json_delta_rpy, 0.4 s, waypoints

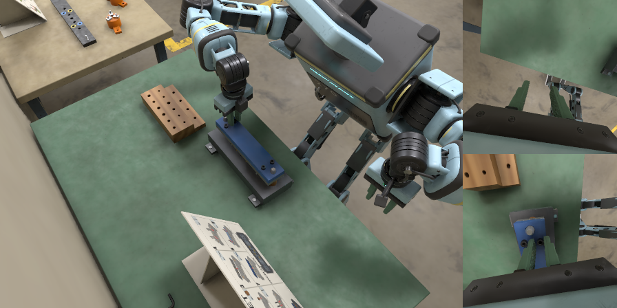R 441 -141 128, 0 0 -100, -100 -1 0, 17. L 371 333 173, 0 1 -100, 0 -100 -1, 42. Base. Camera 916 437 1028, -35 -44 -82, -76 65 -3

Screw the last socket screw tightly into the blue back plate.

{"right": {"position": {"x": -0.1, "y": 0.1, "z": -0.3}, "rotation": {"roll": 0.2, "pitch": 0.3, "yaw": 53.7}}, "left": {"position": {"x": -0.1, "y": -0.1, "z": 0.0}}}
